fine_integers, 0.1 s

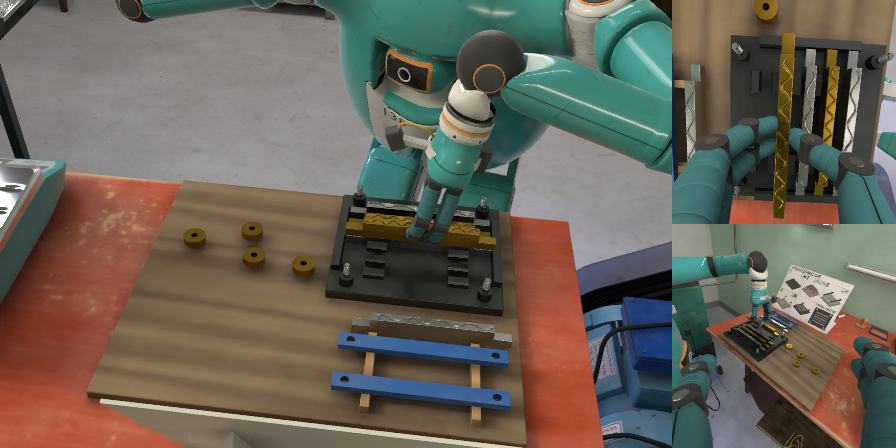R 247 -266 317, 63 71 -32, 78 -58 23, 126, tips 0 -75 146, 12 74 147, -12 74 147. L 459 96 85, 6 -20 -98, -96 -27 0, 6, tips 0 11 145, 12 -12 146, -12 -12 146. Base. Camera 1238 272 725, -73 -27 -63, -38 93 3
24750,-26605,31720,-19733,-12009,-15783,12610,0,-7490,14558,1152,7363,14674,-1151,7363,14674,45853,9602,8497,23875,-18186,2539,575,0,1083,14453,1152,-1206,14623,-1152,-1198,14649,0,0,0

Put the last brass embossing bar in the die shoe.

24728,-26597,31723,-19733,-12012,-15784,12610,0,-7487,14560,1152,7360,14675,-1152,7360,14675,45769,9547,7397,23869,-18189,2535,0,0,-1254,13133,1151,876,13653,-1151,882,13687,-11,5,0
